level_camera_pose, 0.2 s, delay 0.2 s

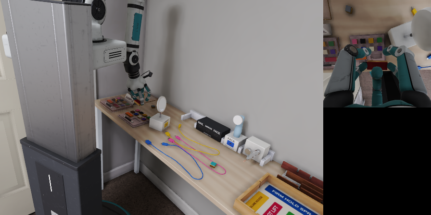R -76 483 1137, 23 95 20, -25 25 -93, 46, tips 0 -36 147, 34 -11 147, 21 29 146, 12 -17 93, -33 -11 147. Base. Camera 625, 4 42 91, 100 -9 0
R481621534523595520475525407046t500500500i500500500m500500500r500500500l500500500 B500500500

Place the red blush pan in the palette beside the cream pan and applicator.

R479638536522595521480526405030m495495498r500500501l507504497
